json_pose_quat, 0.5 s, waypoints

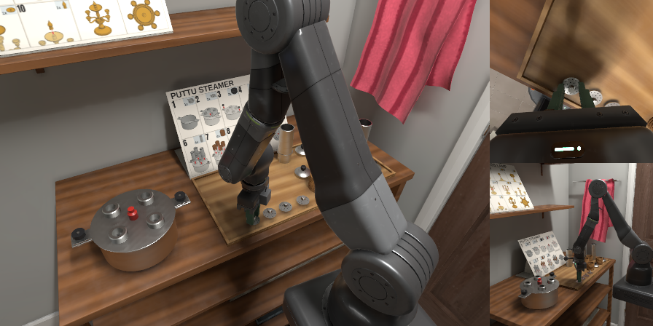R 415 101 32, 0 0 -100, 69 -72 0, 27. Base. Camera -124 322 703, 73 -27 -63, -35 -94 -1
{"arm": {"position": [0.415, 0.101, 0.032], "rotation": [0.001, -0.928, -0.374, -0.001], "gripper": 0.027}, "base": [0.000, 0.000, 0.000]}

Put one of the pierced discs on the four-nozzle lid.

{"arm": {"position": [0.415, 0.101, 0.039], "rotation": [0.001, -0.928, -0.374, 0.000], "gripper": 0.006}}
